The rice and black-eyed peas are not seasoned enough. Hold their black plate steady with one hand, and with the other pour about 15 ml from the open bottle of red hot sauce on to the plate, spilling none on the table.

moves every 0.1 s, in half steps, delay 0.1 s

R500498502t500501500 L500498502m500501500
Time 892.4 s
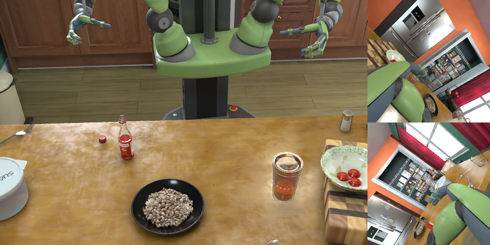C540 R409717653569507428427505432118t515472641i523610644m506610644e446641723 L589704599408511463463496593118t515527641i523390644m506390644e624646721

R500500498t500506502i500494500m500494500 L496502499t500495502i500506500m500506500
R499504490t500511502i500488500m500488500 L489506491498500496500t500489502i500512500m500512500
R499510476500498502500t500511504i500488500m500488500 L471514479495502493500t500489502i500512500m500512500
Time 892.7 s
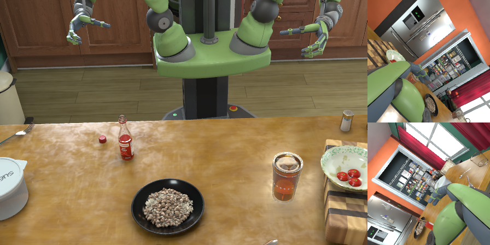C540 R409717653569507428427505432116t515476642i523607644m506607644e445641723 L589704599408511463463496593117t515525642i523393644m506393644e624646720

R499518458t500512501i500488500m500488500 L451524464492502487500t500492503i500512500m500512500
R496524440500496502500t500508503i500498500m500499500 L431534450490502483500t500490500i500512500m500512500
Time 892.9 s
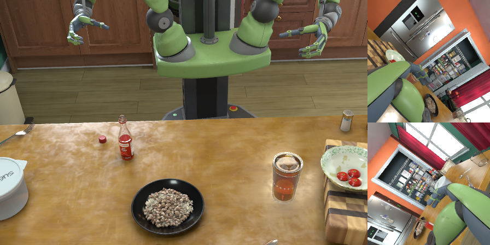C540 R409718651569508428428505431100t515483644i523598644m506598644e444642722 L587705597408513464463499593100t515517643i523402644m506402644e623647717

R497530428502496502500t500514501i499492501m500497500 L415544438487502477500i500512500m500512500
R496534420502494504500t500496498i500497500m500496500 L407550431485502476500t500495498i500512500m500512500
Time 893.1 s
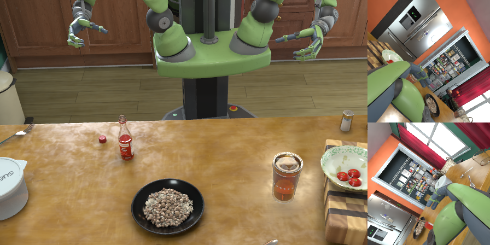C540 R409720646570508429428505430092t515489646i523595644m506596644e440643720 L581708593408516464464503593086t515511645i523410644m506410644e622648711

R497536416t500495499m500495500 L402552428485504474500t500495500i500512500m500512500
R497536414502494504500t500497496 L402554428482504472500t500493499i500512500m500512500
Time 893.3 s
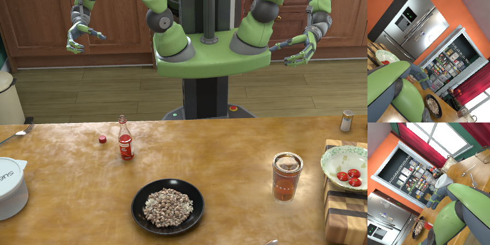C540 R409723640571509430430505429088t515489646i523591644m506593644e436644718 L574713587409521464465509593080t515512646i523417644m506417644e620649703

R499536415501496504500t500514502i500492499m500496499 L404554428482504472500t500490499i500512500m500512500
R499534415501494506500t500503498i500501500m500499500 L404554428482502470500t500493500i500512500m500512500
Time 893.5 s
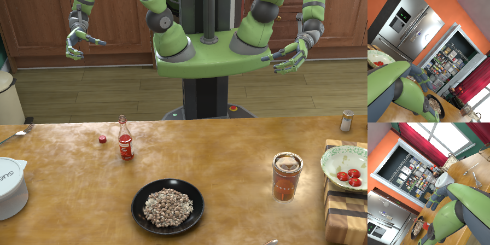C540 R409726633572510431431505428089t515487644i523591644m506592644e431646715 L566718581411527464467516593065t515505645i523425644m506425644e617651695

R501536415503494506500t500506501i500496500m500498500 L404554430482502470500t500491501i500512500m500512500
R501536415503494506500t500496497i500504500m500502500 L404554430482502470500t500488502i500512500m500512500e432532412
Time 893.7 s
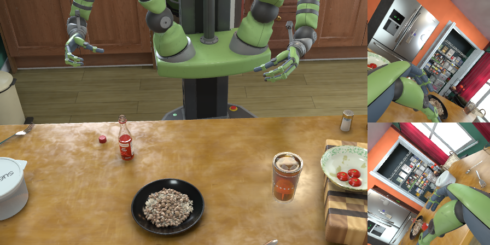C540 R409729626573511433432503427081t515493645i523589644m506590643e427648711 L558723575413532463470524592052t515500645i523433644m506433644e613654688

R501536417502494504500 L406554429480504470500t500488501i500505500m500505500e426534413
R503536417502496504500 L408554429480504468500t500488501i500504500m500504500e421538417
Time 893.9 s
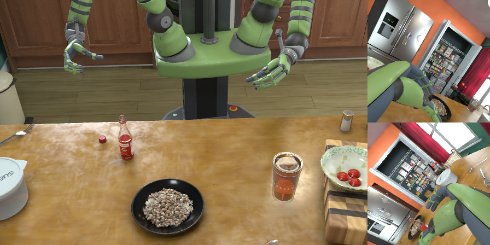C540 R409733619574513434433503425082t515492644i523589644m506590643e423650707 L551727569415538462473530591038t515493646i523440644m506440644e607656681

R505536417502494504500t500499500 L410554431480504466500t500488500e419542422
R507536416503494506500i500501500 L410554431480504466500t499492500i500501500m500501500e418544428
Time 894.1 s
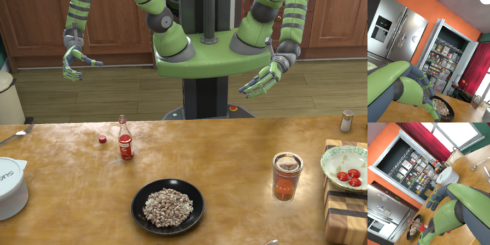C540 R409736612575514436435503424085t515491643i523591644m506591643e420653703 L543732563418543462478538590029t515485646i523441644m506441644e601660674

R508538418501494506500 L413554433480504466500t500491501i499507498m500504499e415548432
R510538418501494506500 L415556432480504466500t500498500i500501500m500501500
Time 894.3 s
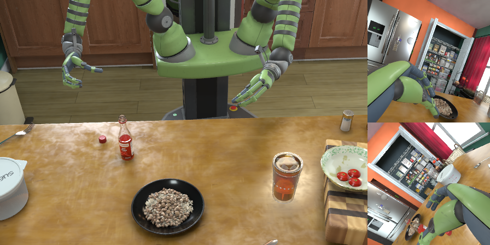C540 R409739605576516437436503423086t515491643i523591644m506592643e417656699 L536737557422549460483545588022t515479647i523442644m506442644e594663668

R510538418503494506500 L417556434477504465500t500495500i500502499m500502499
R514538418503492506500 L421556435477504463500t501485499i499506497m500503498
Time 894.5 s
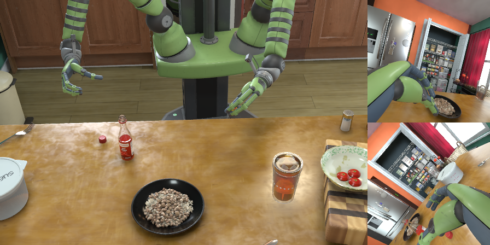C540 R410743598577517439437502422086t515491643i523591644m506592643e414659695 L529742551427553458488551585017t515477647i523445643m506444643e588668663

R516538417503492506500 L423556437477504463500t500499499i500498500m500499500
R518538419503492508500 L428554439477504463500t500503500
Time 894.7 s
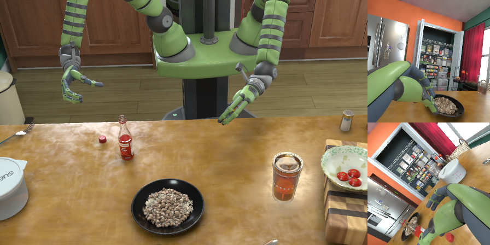C540 R411746592578519441439502420086t515491643i523591644m506592643e411662690 L523747545432558456495557582007t515469647i522448641m506446642e581672659

R522538421503490508500 L432554440475504463500
R526540422503490508500e477544446 L436552444475504461500
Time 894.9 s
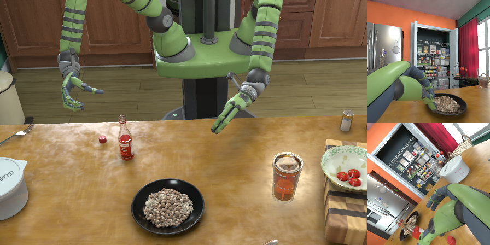C540 R412749585579521443441502419086t515491643i523591644m506592643e410666686 L517752540438562453503562578015t515474646i523444643m506443643e574677656

R529540424503490508500e479546446 L441552447475506461500
R533542427503490508500 L445552451475504461500
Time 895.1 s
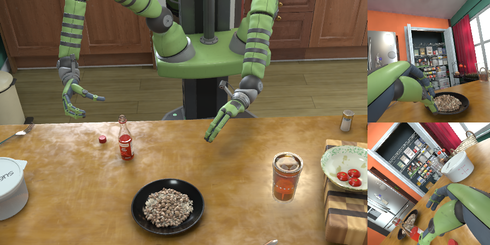C540 R414753579581523446444501417086t515491643i523591644m506592643e408669682 L513757535444565449511567574017t515475647i523443643m506443643e568683653

R540540432503488510500 L452550454477506461500
R541538442503488510500 L461544461477504465500e431566483
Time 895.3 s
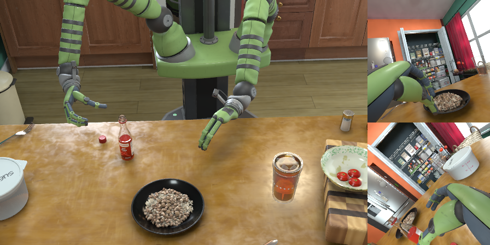C540 R417757573582525448447501415086t515491643i523591644m506592643e407673677 L509761531450568446520570569018t515475647i523443643m506443643e562688651

R542530452503488510500 L468536468480504468500
R534524467503492508500 L479528476485502476500
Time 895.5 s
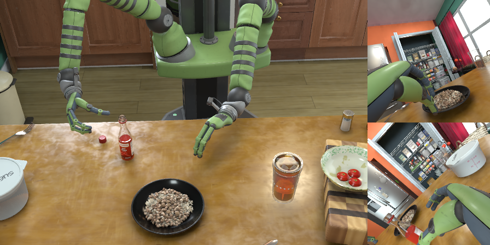C540 R420760568583528452450500414086t515491643i523591644m506592643e407676674 L506765527457569442528571564018t515475647i523443643m506443643e557693650

R528514480503494506500 L486518486490502483500
R517508490 L495510493493500491500
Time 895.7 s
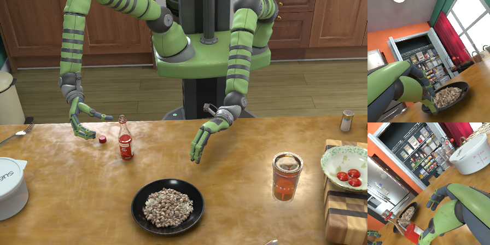C540 R423762565584530454452500412086t515491643i523591644m506592643e407677672 L504768525461570440533572561018t515475647i523443643m506443643e554696650

R510502497
L500498500498500498500
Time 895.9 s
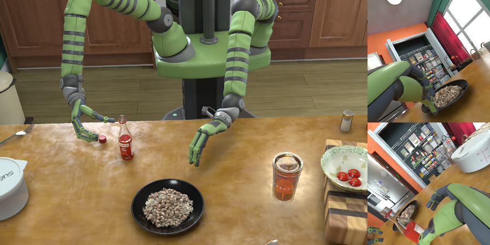C540 R424763564584531455453500412086t515491643i523591644m506592643e407677671 L503769524463570438535572560018t515475647i523443643m506443643e553697649

L500498502
hold
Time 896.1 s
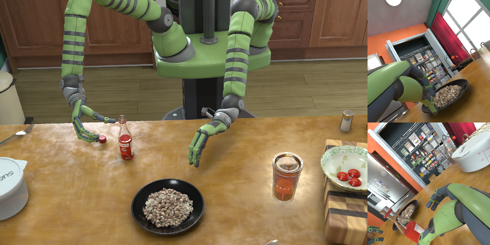C540 R424763564584531455453500412086t515491643i523591644m506592643e407677671 L503769524463569438536572559018t515475647i523443643m506443643e553697649

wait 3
R502494504 L502496504
L502494504
hold
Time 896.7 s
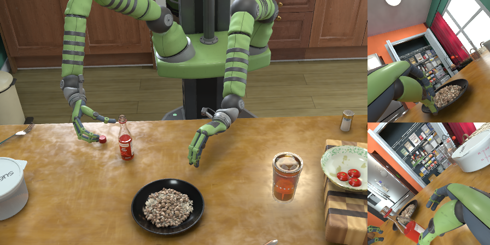C540 R424763564584531455453500412086t515491643i523591644m506592643e407677671 L503769524463569438536572560018t515475647i523443643m506443643e553697649

hold
hold
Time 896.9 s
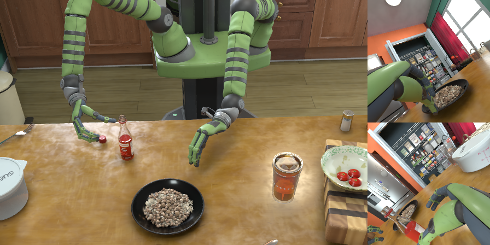C540 R424763564584531455453500412086t515491643i523591644m506592643e407677671 L503768524463569438536572559018t515475647i523443643m506443643e553696650

R510502497 L498502500
R521508491 L496508497
R538518483 L489520489
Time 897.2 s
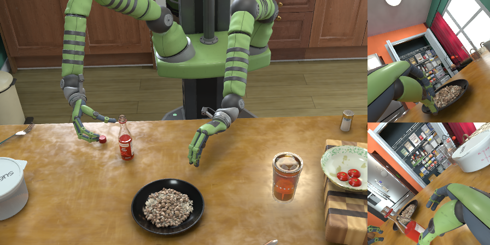C540 R425763564584531455453500412086t515491643i523591644m506592643e407677671 L503768524463569438536572559018t515475647i523443643m506443643e553697649

R553526475 L484526482
R563530472 L479532478
